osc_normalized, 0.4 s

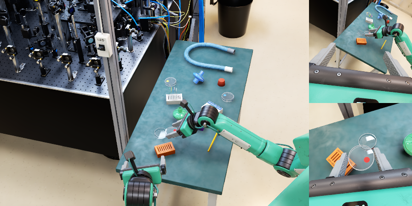R 771 -108 72, 68 31 -66, 41 -91 0, 59. L 558 214 316, 65 -62 -44, -64 -76 13, 110. Base. Camera -122 713 1332, 57 -47 -67, -67 -74 -5

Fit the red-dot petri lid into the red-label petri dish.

[0.438, 0.115, -0.098, -0.007, -0.007, -0.051, -0.02, 0.001, 0.002, -0.001, 0.000, 0.000, 0.000, -1.00, 0.000, 0.000, 0.000]
